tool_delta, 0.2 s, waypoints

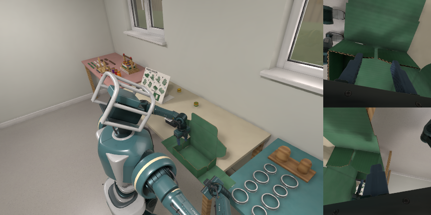R 172 944 628, -17 67 72, -75 39 -54, 0. L 72 944 969, 0 100 0, 82 -1 57, 54. Base. Camera 1829, -5 55 83, 100 8 0

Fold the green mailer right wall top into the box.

R520514492507488497501 L501499509501500500501 B500500500
